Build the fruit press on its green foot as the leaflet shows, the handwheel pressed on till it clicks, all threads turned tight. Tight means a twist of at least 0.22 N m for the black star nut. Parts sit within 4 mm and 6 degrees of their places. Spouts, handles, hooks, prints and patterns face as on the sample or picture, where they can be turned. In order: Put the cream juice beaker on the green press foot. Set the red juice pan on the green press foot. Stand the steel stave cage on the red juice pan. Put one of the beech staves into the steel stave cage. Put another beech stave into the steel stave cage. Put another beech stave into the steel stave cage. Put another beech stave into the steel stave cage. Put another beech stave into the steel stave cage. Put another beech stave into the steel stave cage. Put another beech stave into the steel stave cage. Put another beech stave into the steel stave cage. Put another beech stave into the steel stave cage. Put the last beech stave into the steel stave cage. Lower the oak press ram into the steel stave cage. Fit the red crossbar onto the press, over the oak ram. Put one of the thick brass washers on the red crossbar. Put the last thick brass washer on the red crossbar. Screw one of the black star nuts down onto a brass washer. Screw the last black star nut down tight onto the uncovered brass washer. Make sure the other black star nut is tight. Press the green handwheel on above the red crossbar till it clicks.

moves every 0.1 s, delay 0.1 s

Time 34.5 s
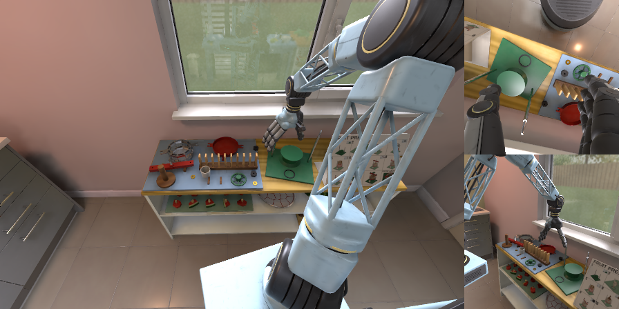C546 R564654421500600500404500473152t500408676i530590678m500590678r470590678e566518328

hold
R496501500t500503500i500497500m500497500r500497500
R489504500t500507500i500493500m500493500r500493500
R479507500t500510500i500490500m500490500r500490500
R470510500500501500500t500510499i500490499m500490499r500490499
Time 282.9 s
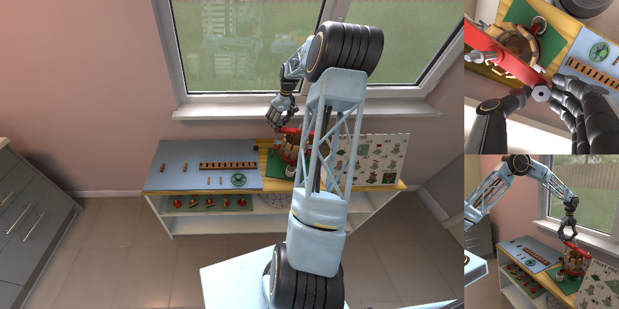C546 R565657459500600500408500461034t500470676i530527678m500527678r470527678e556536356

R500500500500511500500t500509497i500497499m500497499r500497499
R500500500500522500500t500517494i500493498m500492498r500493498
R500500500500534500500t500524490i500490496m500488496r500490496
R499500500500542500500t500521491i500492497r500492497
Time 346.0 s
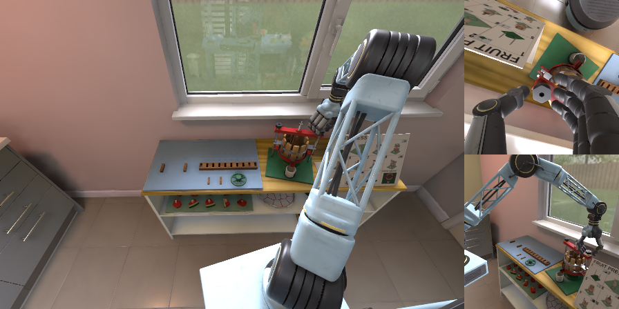C546 R620658446500600500405500468046t500464676i530533678m500533679r470532678e579538351

hold
R500500500500502500500t500504500i500496500m500496500r500498501
R499500500500503500500t500506500i500494500m500494500r500496501
Rm500494500
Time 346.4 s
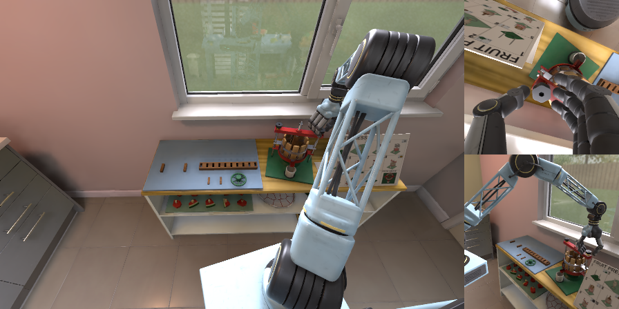C546 R620658446500600500405500469042t500466676i530531678m500531679r470532678e579538351

R500500500500501500500t500506500i500494500m500494500r500494500
Rt500502500i500499500m500499500r500498500
R500500500500502500500t500506498i500498499m500497499r500497499
R500500500500510500500t500514495i500494498m500493497r500494498
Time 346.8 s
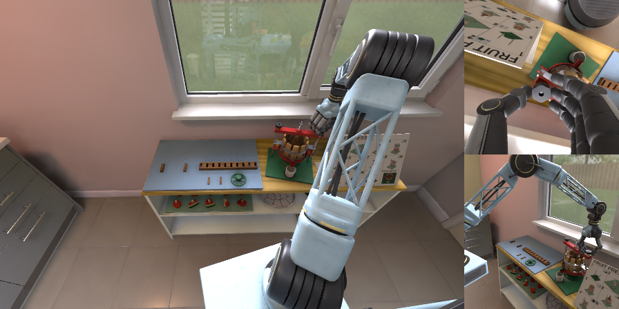C546 R620658446500600500404500471033t500470676i530526678m500527679r470527678e578538351

R500500500500521500500t500522491i500489496m500488495r500489496e489500505
R499499499500534500500t500522492m500487496
R498499499500543500500t500521492i500492498m500484496r500492498
R498499500500546500500m500483495
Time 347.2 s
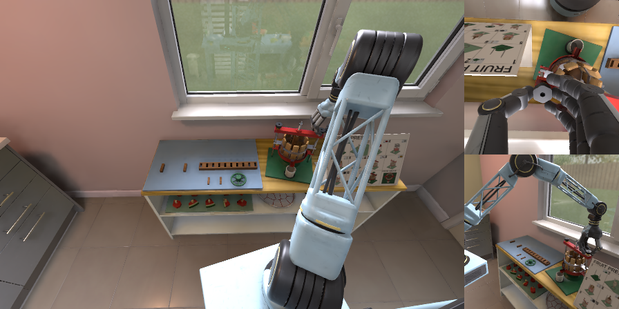C546 R620658446500600500400500509029t500475675i530516675m500528678r470517675e575538353

R497499500499547500500t500518494i500498500m500483496r500498500
R497499500499548499500t500515495i500501501m500486497r500501501
R497499501500548499500t500512496i500503501m500487497r500503501
R497499501500547499500t500508498i500505502m500489498r500505502
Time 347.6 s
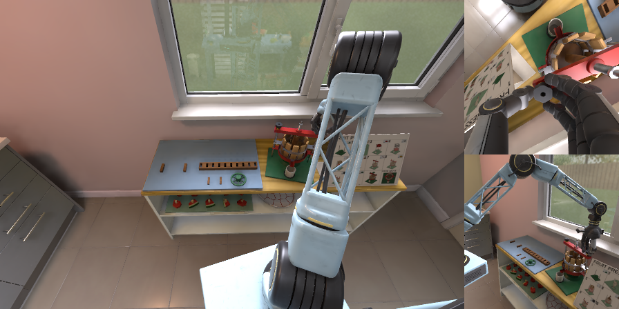C546 R620658446500600500430500572029t500475675i530514675m500528679r470514675e568539356

R497499501500547500500t500506498i500505502m500491498r500505502
R498499501500548500500t500504499i500505502m500492499r500505502
R498500501500548500500t500504499i500504501m500493498r500504501
R498500501500547500500t500503499m500494499e481507510
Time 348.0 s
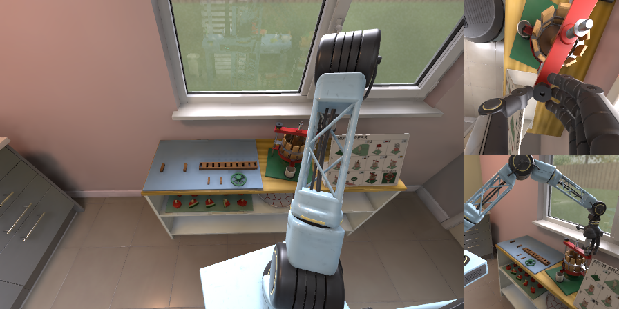C546 R620658446500600500503500600031t500473676i530520677m500527679r470521677e560540360

R498500501500546500500i500502500m500493498r500502500
R499500501499545500500t500505498
R499500501499545500500t500508498i500499500m500492498r500499500
R499500501500545499500t500511496i500497499m500490497r500497499
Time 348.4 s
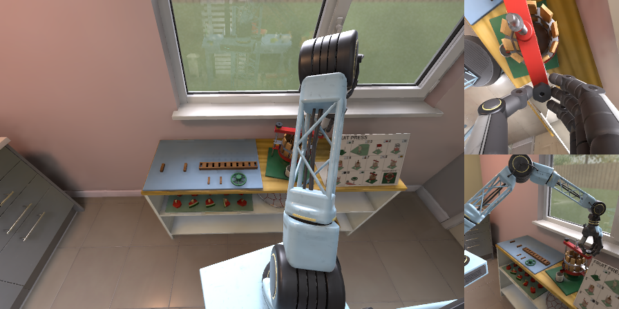C546 R620657446499600500559501581031t500472676i530522677m500527679r470522677e555542363

R499500501500545499500t500513496i500496499m500490497r500496499
R499500501500546500500t500512496
R500500501500546500500m500489497
R500500501500545500500t500510497m500490497e483509510
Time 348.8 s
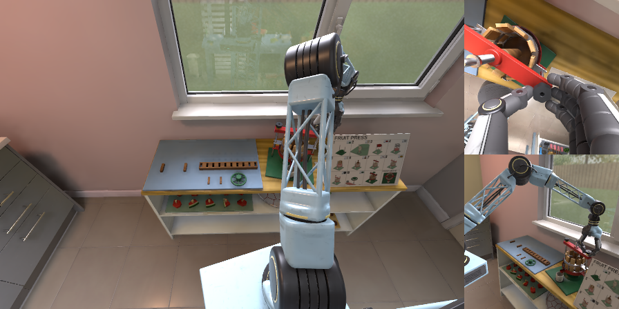C546 R620657446500600500597500525030t500474676i530518676m500527679r470519677e549545366

R500500501500539499500t500509497i500501500m500491497r500501500
R501499501500531499500t500508498m500491498
R501499500500519500500t500507498
Rm500490497
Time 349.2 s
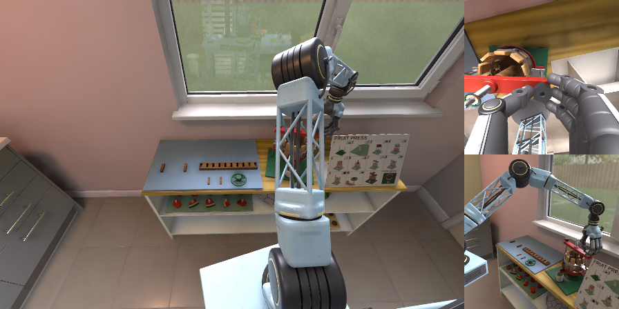C546 R620658446500600500596500473031t500474676i530519676m500527679r470519677e543549370

hold
hold
R501500500500507500500t500511497i500498500m500488497r500498500
R501500500500514500500t500524490i500492497m500481494r500492497
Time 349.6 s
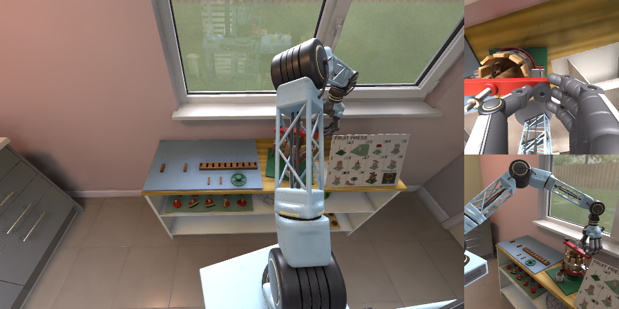C546 R620658446500600500595500470030t500473676i530519676m500527679r470520677e542549370

R501500500500522500500t500537481i500484494m500474490r500484494
R501499500500528500500t500539479i500485494m500472490r500485494
R502499499500531500500t500538480i500489496m500469489r500489496
R503499498500532500500t500536481m500465488
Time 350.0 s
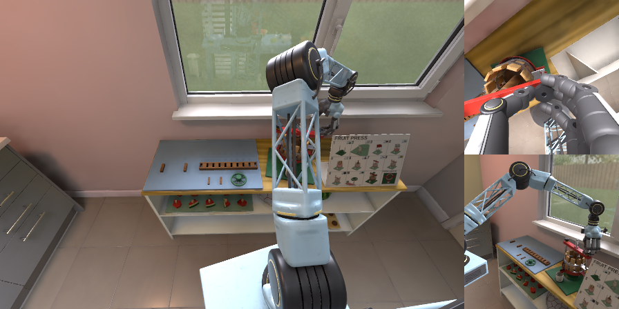C546 R619658447500600500580500440028t500479674i530504671m500530679r470505671e540551372

R504499498500532500500i500498500m500464487e490510506
R504499497500532500500
R503499497500532500500
R505498497501532500500i500499500m500462486
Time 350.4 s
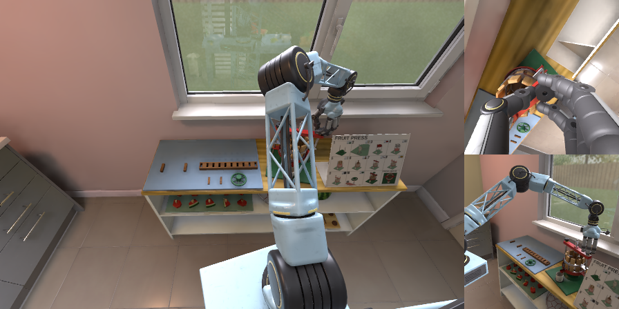C546 R619658447500600499545499411027t500480674i530501670m500531679r470501670e536555374

R506498496501532500500
R504499495500532500500
R503499494500532500500t500533482i500501500m500462485
R504499494500531500500e492510506
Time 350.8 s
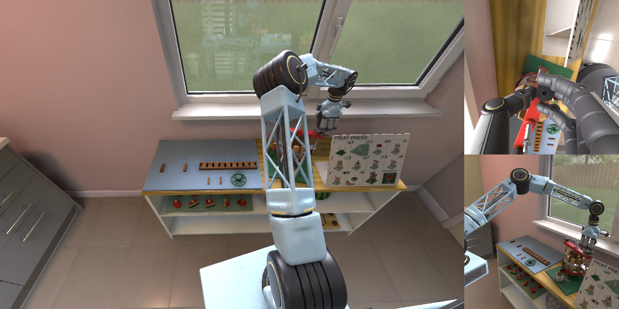C546 R619658448500600500501500400027t500480674i530499670m500531680r470501670e533558376

R504499494500526500500m500461484
R503499493499520500500t500535480i500504502m500467489
R503499493500512500500
hold
